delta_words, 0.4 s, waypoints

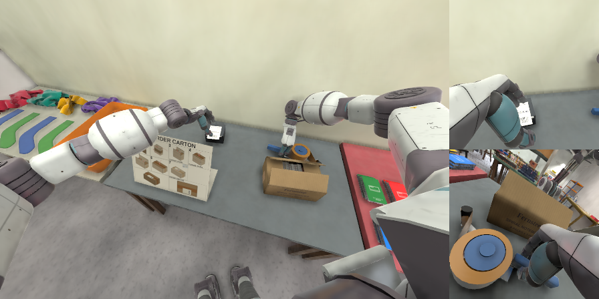R 361 731 570, 0 100 0, -37 0 -93, 16, tips 21 40 153, 29 76 154, 6 77 154. L -72 542 580, 44 90 6, -2 7 -100, 70, tips 21 -13 153, 30 -103 154, 5 -103 154. Base. Head -14 52. Camera 769, 0 78 62, 100 0 0

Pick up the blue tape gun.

R right 1 up 54 near 1 tipaway 6 tipleft 14 close 15t503527490i500483494m500492497 L right 0 open 1t500500500i500500500m500500500 B500500500 E499500
